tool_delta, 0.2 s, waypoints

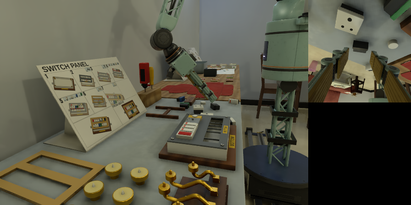R 246 234 936, 64 77 6, -10 1 99, 57. Base. Camera 304, -1 26 96, 100 5 0

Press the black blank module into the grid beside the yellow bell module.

R504500505499500500500 B500500500
